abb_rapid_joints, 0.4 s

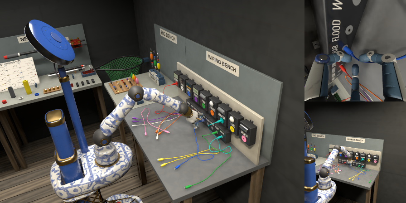R joints 0 41 -8 87 60 28 133, 732 22 873, 59 28 -76, -81 19 -56, 20, tips 0 -18 133, 16 9 133, -16 9 132. Torso joints 440. Base. Camera -45 -1334 1930, 28 83 -49, 92 -37 -10
MoveAbsJ [-0.1,40.9,-7.9,86.8,59.5,28.0,133.5], vmax, fine, tool0;
g_MoveTo 20.1;
Set_thumb [0.0,-17.7,132.6];
Set_index [15.7,9.1,132.5];
Set_middle [-15.8,9.4,132.4];
Set_torso [439.7];
Set_base [0.0,0.0,0.0];

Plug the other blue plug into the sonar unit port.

MoveAbsJ [0.8,32.5,-11.4,93.4,45.7,35.1,119.6], vmax, fine, tool0;
g_MoveTo 19.8;
Set_index [15.4,8.9,132.3];
Set_middle [-15.6,9.4,132.5];
Set_base [-0.1,0.0,0.0];
